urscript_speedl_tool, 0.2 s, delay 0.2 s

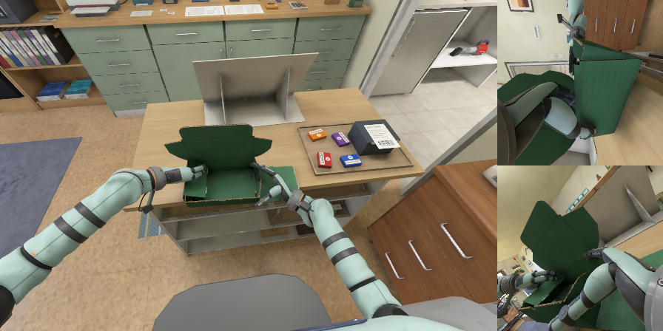R 19 532 338, -100 2 -7, -7 -18 98, 81, tips 14 -26 95, 19 103 97, 5 108 101. L -170 535 386, 13 68 72, -97 24 -5, 42, tips 13 -12 105, 17 -67 105, 4 -67 105. Base. Head -8 50. Camera 1452, 1 79 61, 100 -1 0

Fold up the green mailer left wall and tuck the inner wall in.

speedl(in_tool([0.000, 0.000, 0.000, 0.00, 0.00, 0.00]), a=5) # right
rq_move(0) # right
set_thumb([0.000, 0.000, 0.000]) # right
set_index([0.000, 0.000, 0.000]) # right
set_middle([-0.001, 0.003, -0.006]) # right
speedl(in_tool([0.000, 0.000, 0.000, 0.00, 0.00, 0.00]), a=5) # left
rq_move(129) # left
set_thumb([0.000, 0.000, 0.000]) # left
set_index([0.005, 0.003, 0.000]) # left
set_middle([0.000, 0.000, 0.000]) # left
set_base([0.000, 0.000, 0.00])
set_head([0.00, 0.00])
